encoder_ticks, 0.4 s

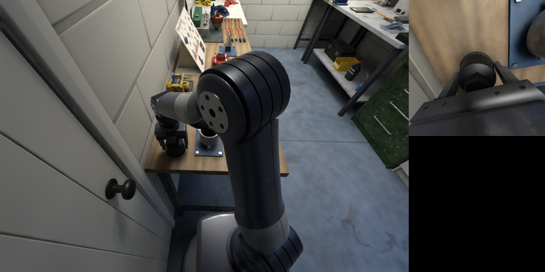R joints -38 32 88 0 60 -146, 410 273 37, 0 -1 -100, 6 -100 0, 81. Torso joints 437. Base. Camera 16 154 597, 62 0 -78, 0 -100 0
1617,2415,3050,2047,2730,391,81,437,0,0,2048

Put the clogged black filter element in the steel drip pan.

1618,2392,3031,2047,2772,390,81,438,0,0,2048
